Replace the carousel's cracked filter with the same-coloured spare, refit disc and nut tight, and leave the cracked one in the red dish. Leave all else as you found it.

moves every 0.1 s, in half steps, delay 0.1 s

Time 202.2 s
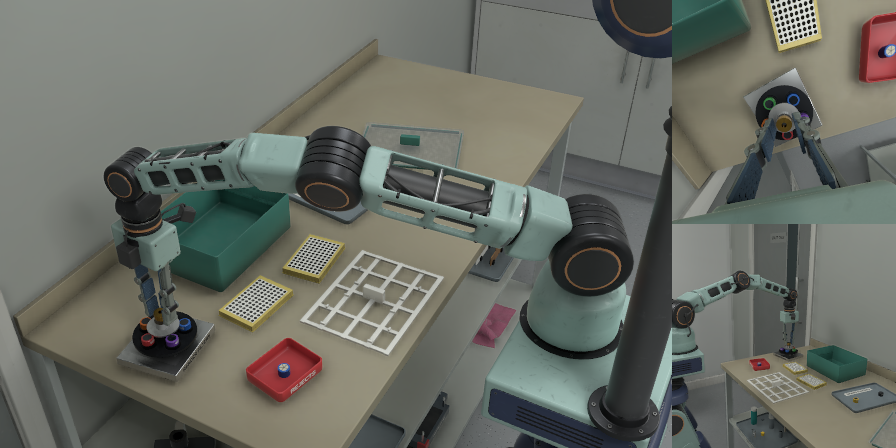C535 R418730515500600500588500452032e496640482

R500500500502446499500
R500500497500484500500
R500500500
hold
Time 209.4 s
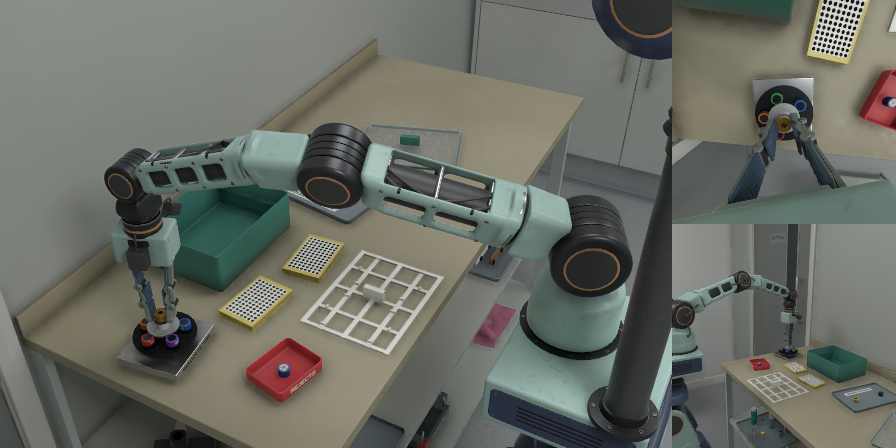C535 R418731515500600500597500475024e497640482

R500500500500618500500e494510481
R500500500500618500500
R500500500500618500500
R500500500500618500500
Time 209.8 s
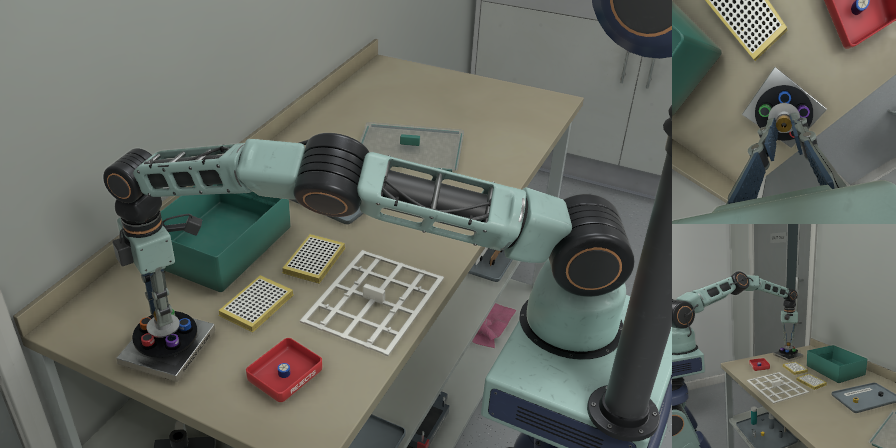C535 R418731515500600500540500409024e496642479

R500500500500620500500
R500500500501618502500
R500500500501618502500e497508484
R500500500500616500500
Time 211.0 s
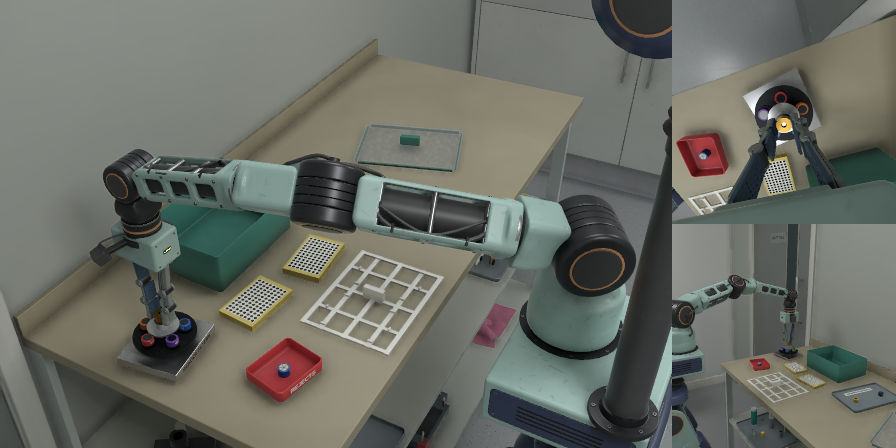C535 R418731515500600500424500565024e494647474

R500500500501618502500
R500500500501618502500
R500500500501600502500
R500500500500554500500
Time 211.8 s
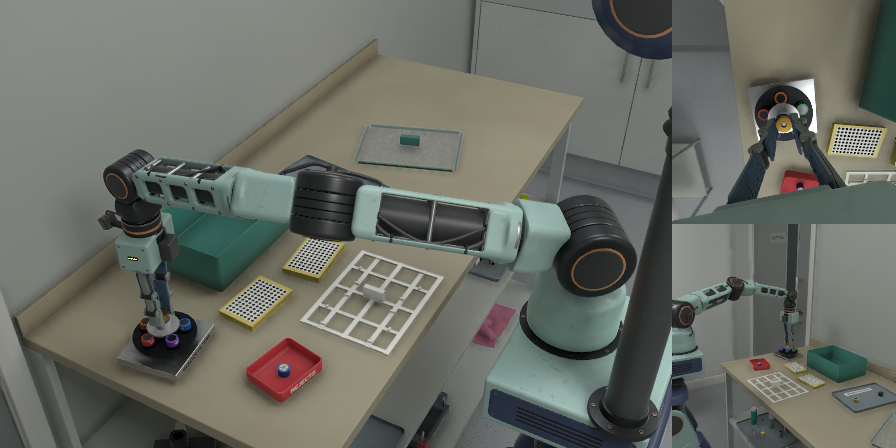C535 R418731515500600500527500596024e493649472

R500500500500500500508
hold
hold
R500500500500482500500
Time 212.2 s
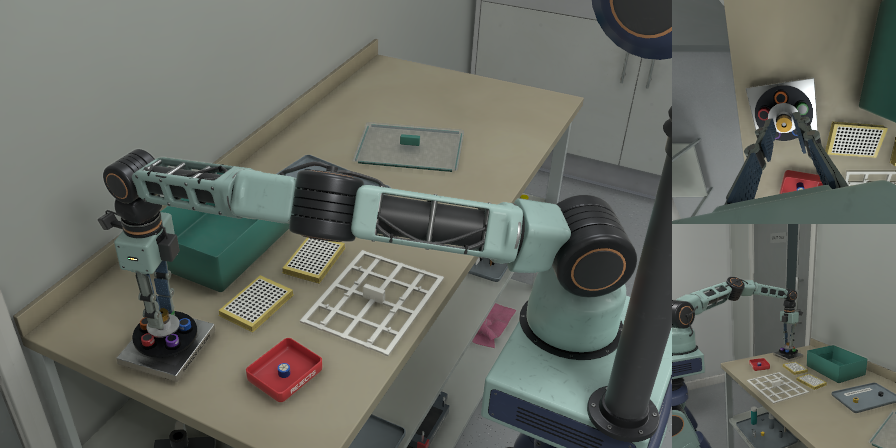C535 R418731515500600500527500596032e493649472

R500500500500436500500
R500500500502400499500e500498500
R500500500502386499500
R499500498500384500500
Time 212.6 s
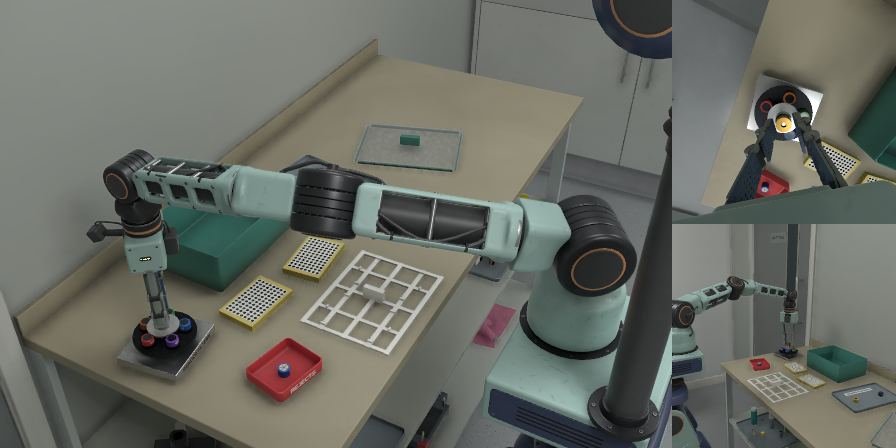C535 R418731515500600500474500597032e493649472

R501500502500384500500
R501498502499386498500
R500500500500384497500e504498507
R500500500502384499500
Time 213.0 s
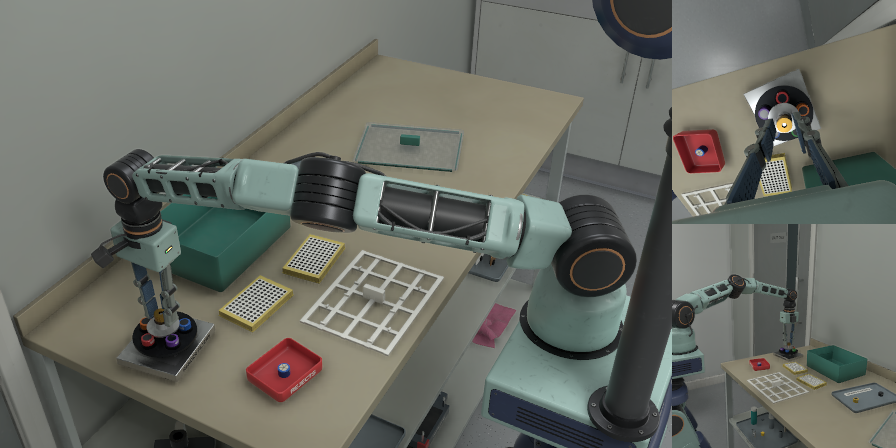C535 R418731515500600500405500531032e494646474

R499500498500382500500
R500498500500384500500
R501500502500384500500e500494503
R500500500500384497500
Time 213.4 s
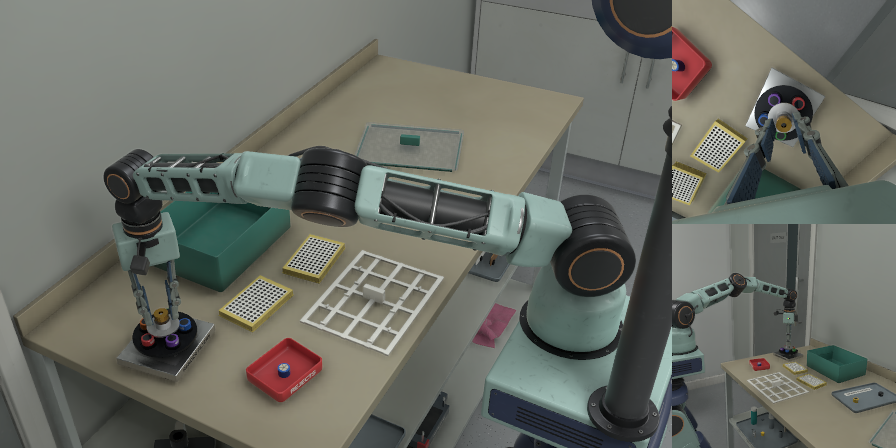C535 R417731515500600500411500455032e495644476

R500502500500384497500
R500502500500384500500
R500500500500384500500
R500498500500386500500
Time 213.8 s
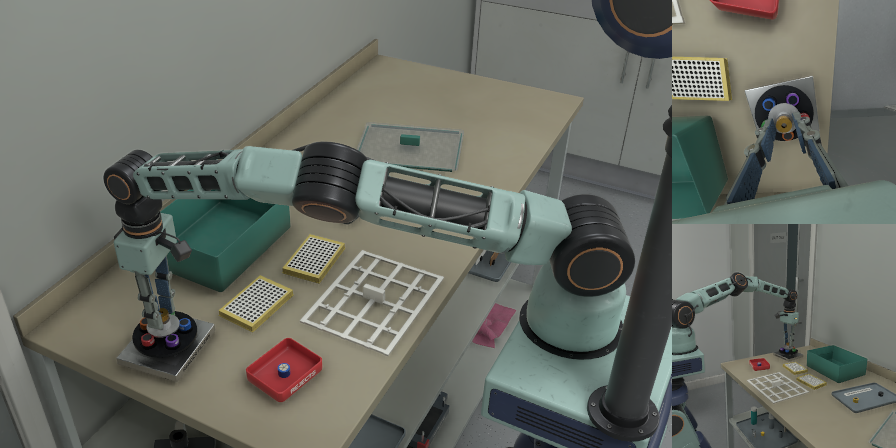C535 R418731515500600500478500402032e495644477

R500500500500384500500
R500500500502384499500e502496506
R500500500502382499500
R500500500502382499500
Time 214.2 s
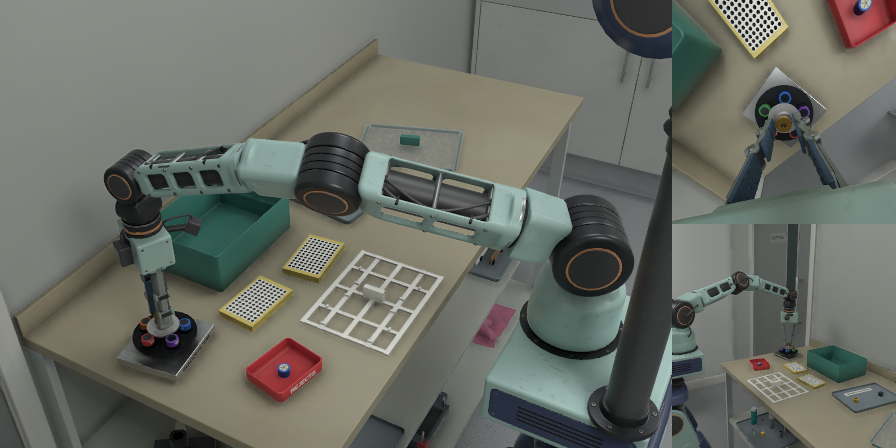C535 R418731515500600500562500421032e496642480

R500498500500386500500
R500500500499384498500
R500502500500384497500e502502511
R500500500500386500500
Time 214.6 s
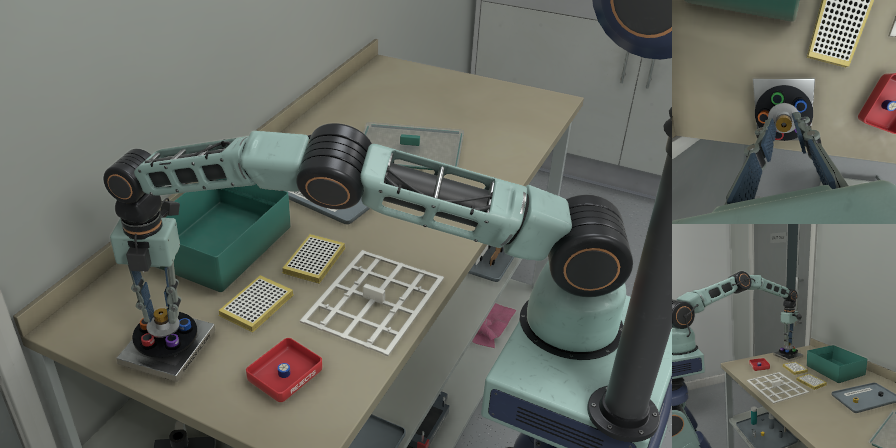C535 R418731515500600500600500498032e497641483

R499500498500384500500
R501500502500404500480
R500500500500446500500
hold
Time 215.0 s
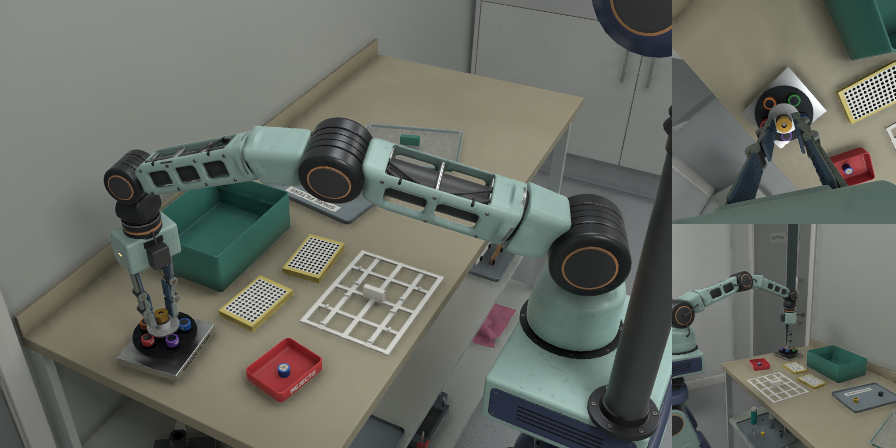C535 R418731515500600500574500567026e497640486

hold
hold
hold
hold
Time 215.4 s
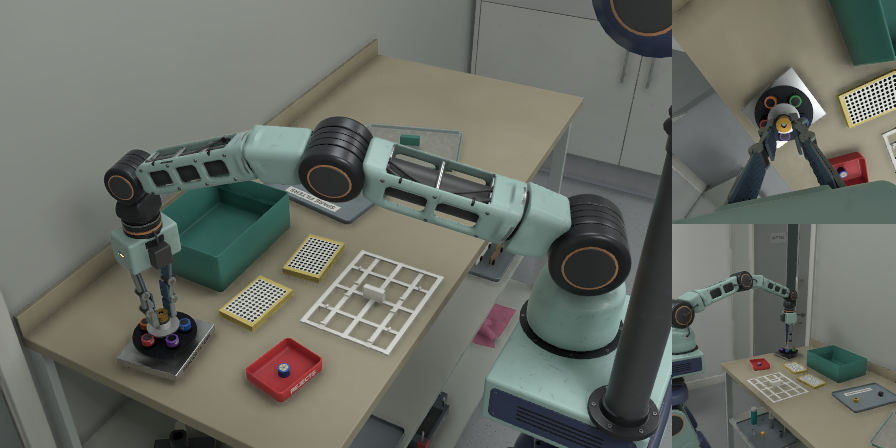C535 R418731515500600500572500569023e497640486

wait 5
R500496500500546500500
R500496500500592500500e496506483
R500496500500606500500
R500496500501608502500
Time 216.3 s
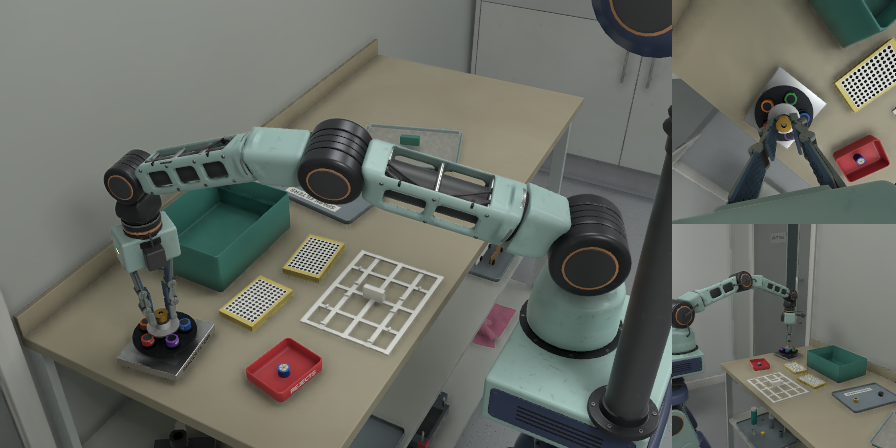C535 R418731515500600500591500540023e497640484

R500496500501610502500
R500496500501608502500
R500496500500610503500
R500496500500610503500
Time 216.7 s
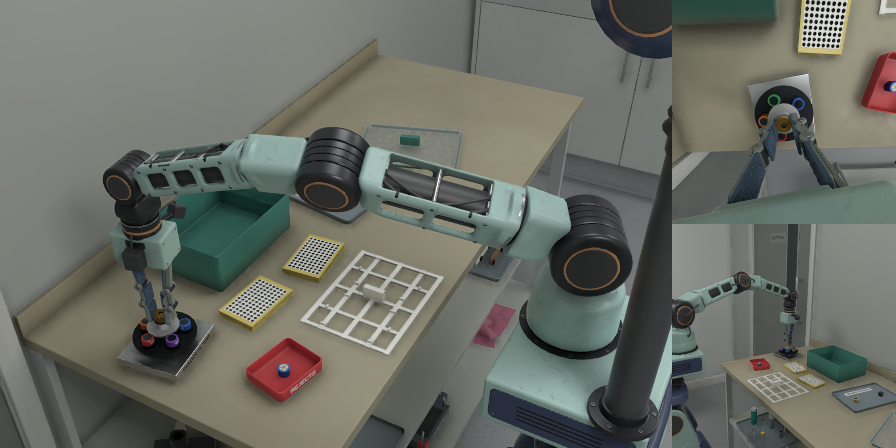C535 R418731515501600500592499460023e496641482

R500496500501608502500
R500496500501608502500e493508482
R500496500501610502500
R500496500501610502500
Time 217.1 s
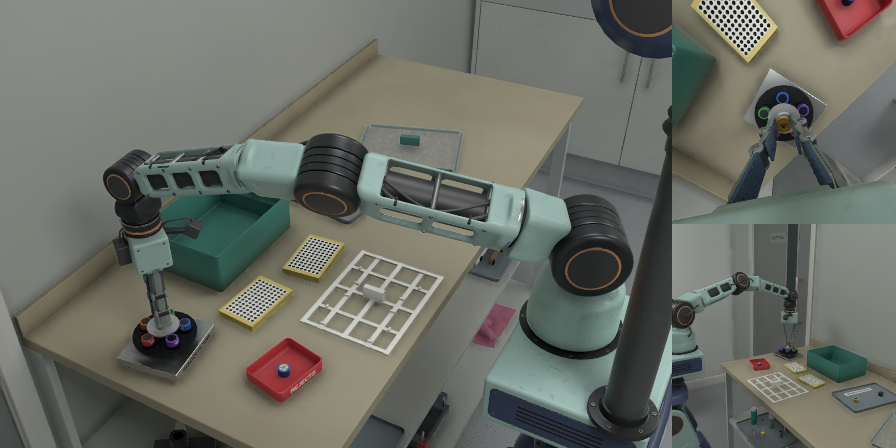C535 R417731515500600499532499405023e495643479

R500496500501610502500
R500496500501608502500
R500496500501610502500
R500496500501610502500
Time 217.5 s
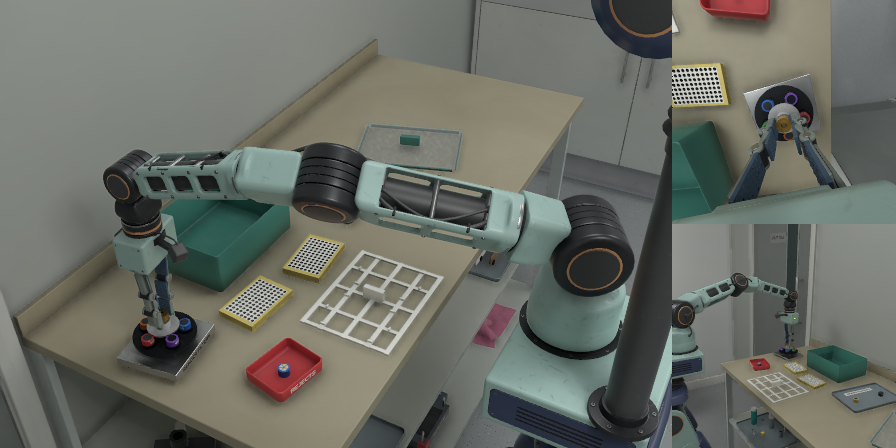C535 R417731515500600499452500413023e495644478

R500496500501610502500e494510484
R500496500501610502500
R500496500501610502500
R500496500501610502500
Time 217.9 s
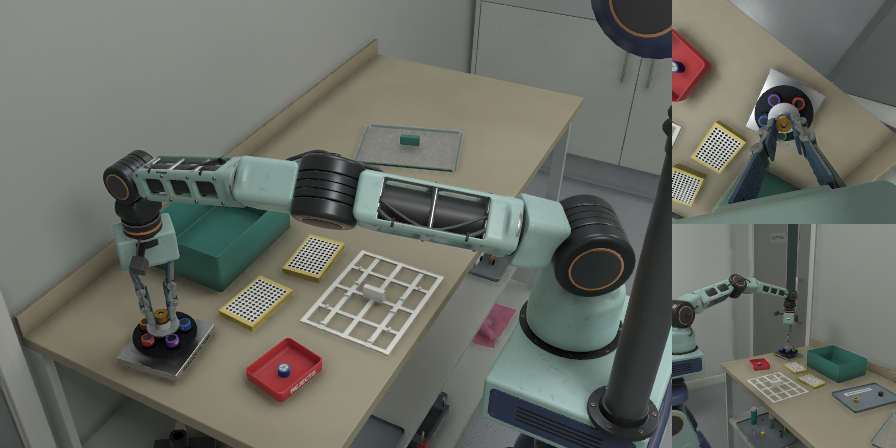C535 R418731515500600500401500487023e494646475

R500496500501610502500
R500496500501606502500
R500496500501592502500
R500496500501578502500
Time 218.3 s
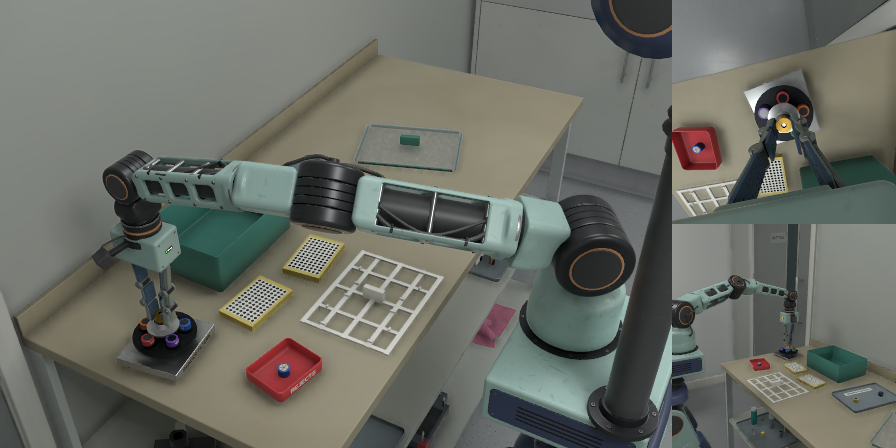C535 R418731515501600500417501556023e494647474

R500496500501562502500
R500496500501552502500
R500496500501542502500e498504489
R500496500501534502500
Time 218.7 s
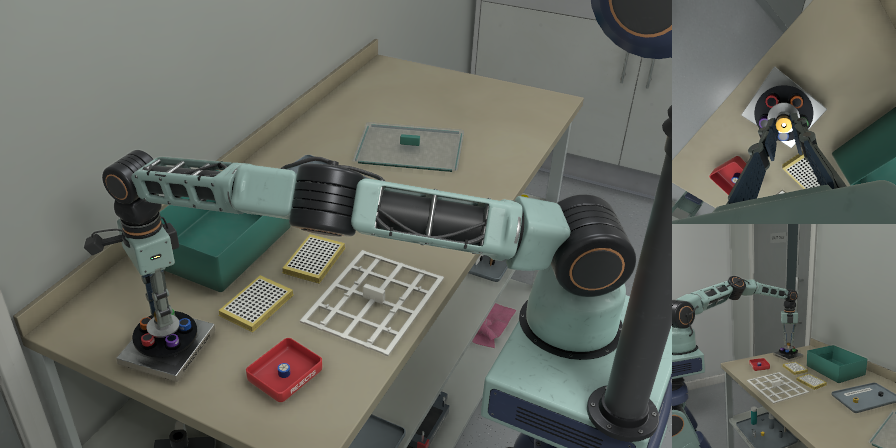C535 R418731515501600499454501589023e494648474

R500496500501532502500
R500496500501530502500
R500496500501524502500
R500496500501516502500
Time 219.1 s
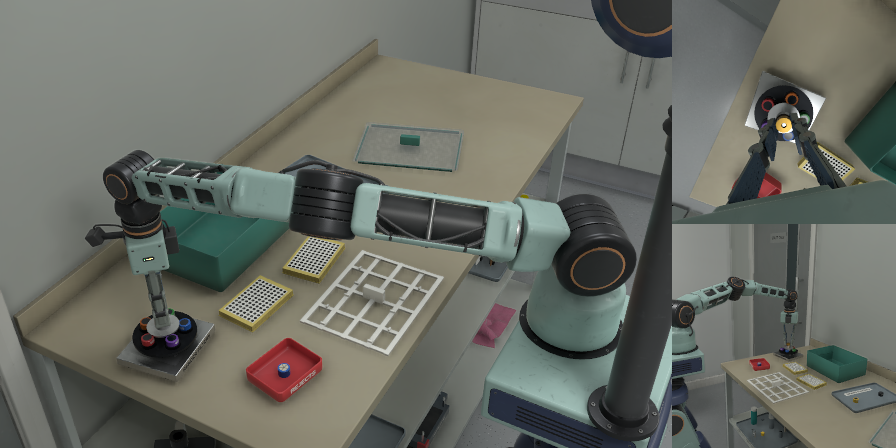C535 R418731515500600499477501597023e493649473

R500496500501512502500
R500500500500498500500
hold
hold
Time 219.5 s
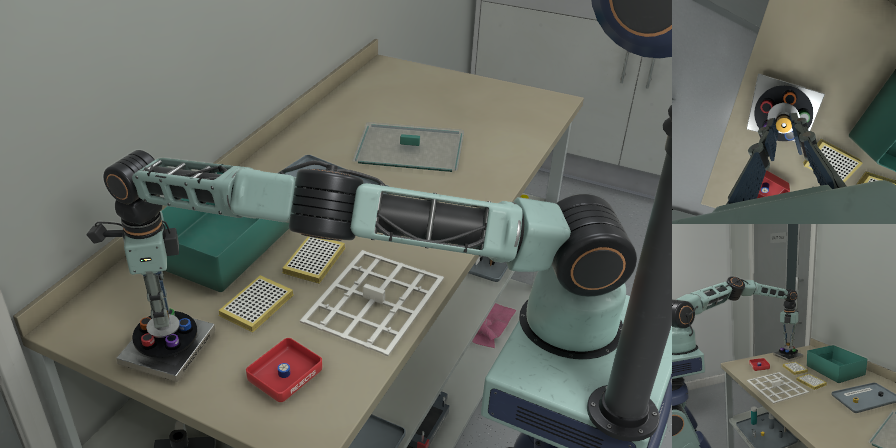C535 R418732515500600499483501599023e493649473

hold
hold
R500500500500498500521
hold
hold
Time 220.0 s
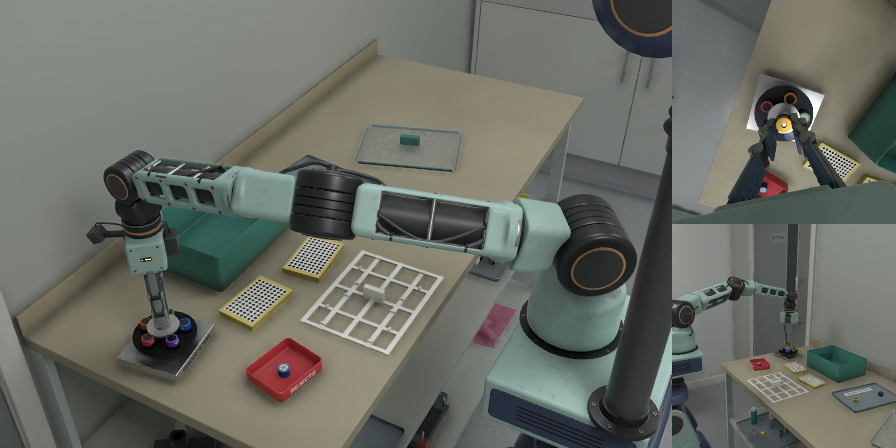C535 R418732515500600499482501598025e493649473

hold
hold
hold
R502496499
R500480500
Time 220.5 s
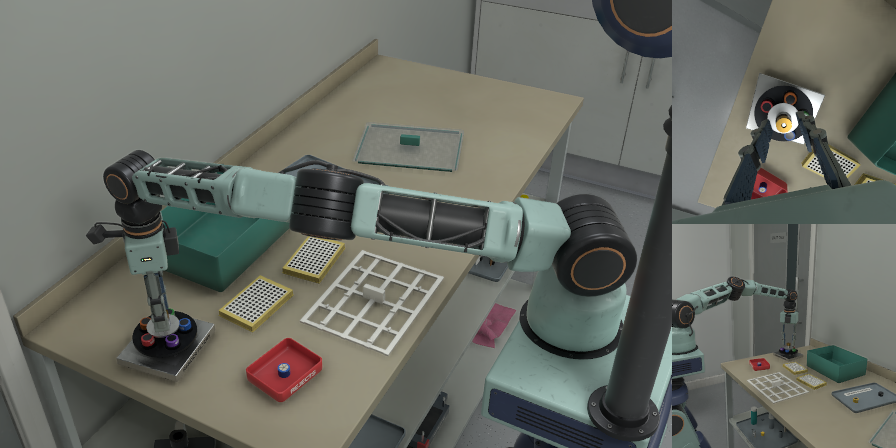C535 R418731515500600499481501598044e493649473

R503464500
R510454499504494505500
R519454494506486510500
R528460492509478513500
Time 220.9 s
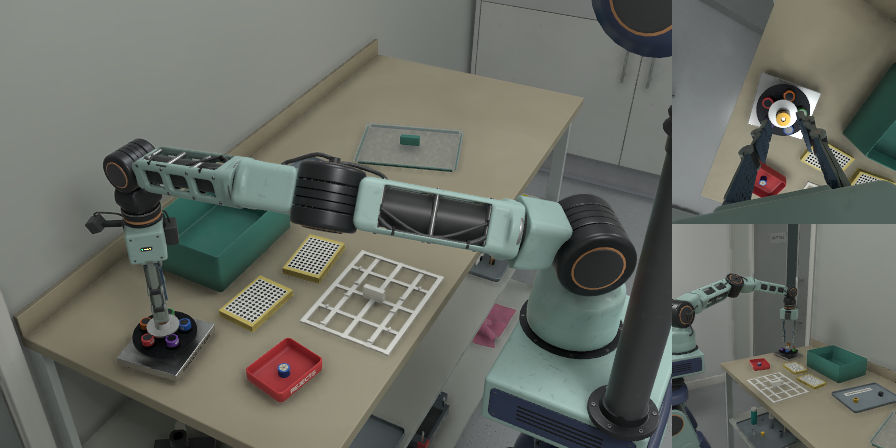C535 R418725515499600500480499598044e494643470

R535470491510474515500
R537474491512474514500
R537476491512474514500e538438443
R537478491512474516500
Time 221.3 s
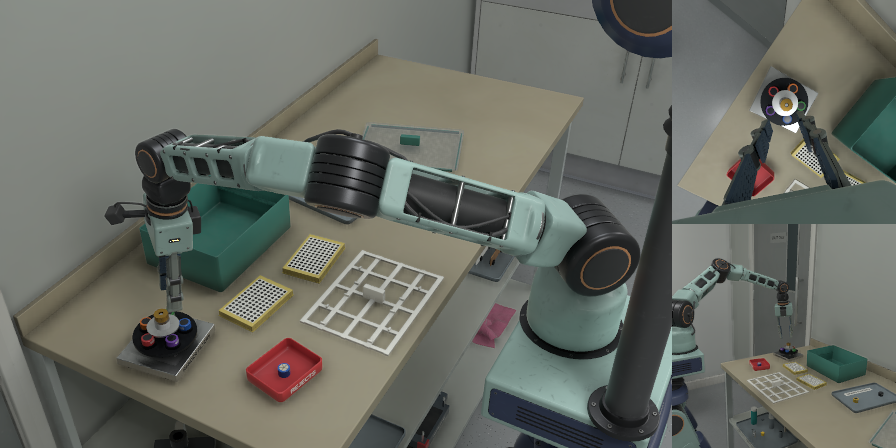C535 R425718512486599506463489592044e501626455

R537478491512474516500
R538478489512474514500
R536478490512474514500
R535480491509476513500
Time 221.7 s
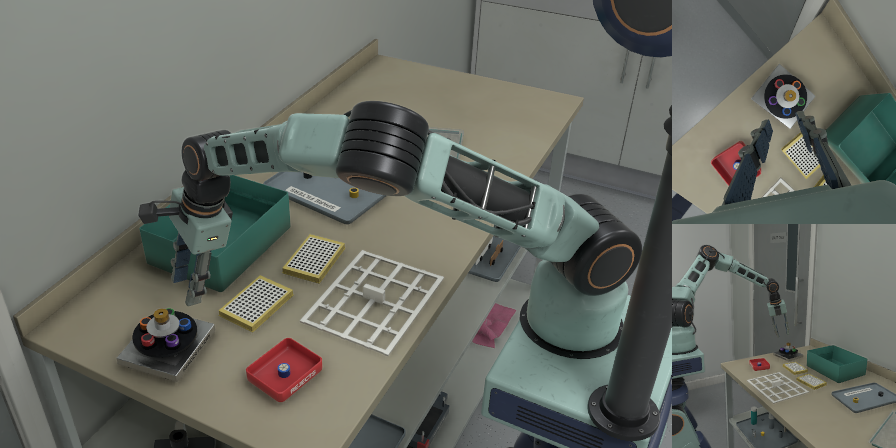C535 R434713510472595510447476581044e512612447

R530482492508480512500
R522488494507484508500
R515492495504490505500
R507498499501496502500
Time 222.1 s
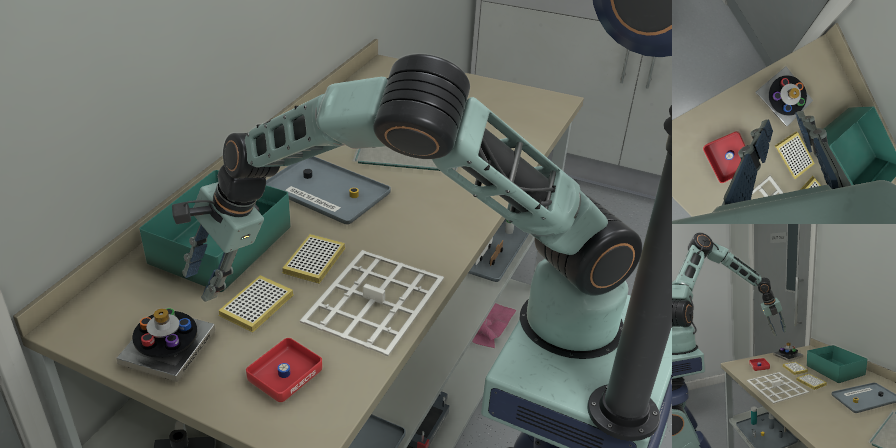C535 R440709508461591511438465570044e522600449

R503500500
hold
hold
hold
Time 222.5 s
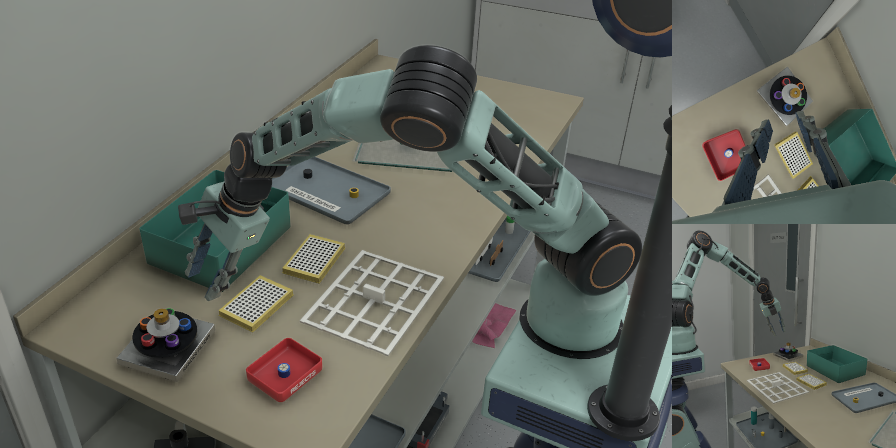C535 R441709508460591511437464569044e523599449

hold
hold
hold
hold
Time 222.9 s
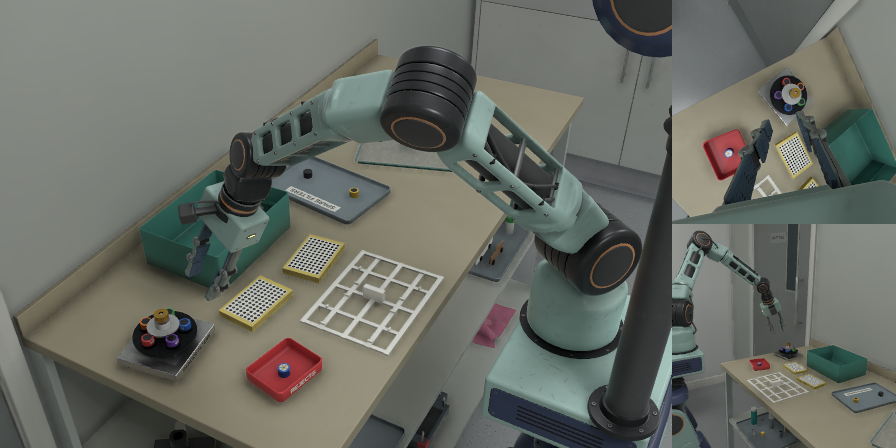C535 R441709508460591511437464569044e523599449

hold
hold
hold
hold
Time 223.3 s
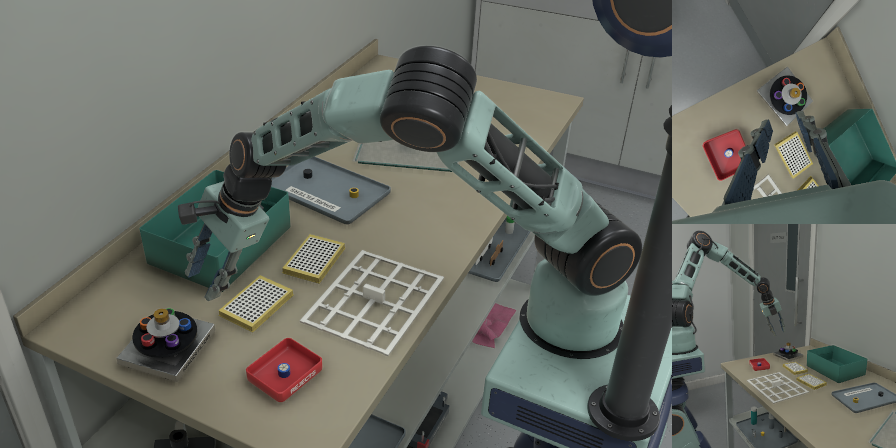C535 R441709508460591511437464569044e523599449

done
